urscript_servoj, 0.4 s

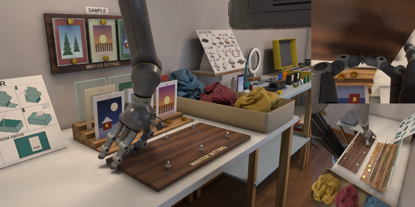R joints -12 70 -10 116 -9 -25 -46, 509 6 28, 26 -2 -97, 21 98 4, 8, tips 0 -18 158, 30 103 172, 0 13 160, -30 103 172. Torso joints 985. Camera 16 666 401, 50 -83 -25, -86 -51 -3
servoj([-0.2132, 1.2246, -0.1708, 2.0293, -0.1554, -0.4388, -0.8105])
rq_move(242)
set_thumb([0.000, -0.018, 0.158])
set_index([0.030, 0.103, 0.172])
set_middle([0.000, 0.013, 0.160])
set_ring([-0.030, 0.103, 0.172])
set_torso([0.985])

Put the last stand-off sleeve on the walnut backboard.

rq_move(223)
set_thumb([0.000, -0.023, 0.158])
set_index([0.030, 0.112, 0.167])
set_middle([0.000, 0.020, 0.160])
set_ring([-0.030, 0.112, 0.167])
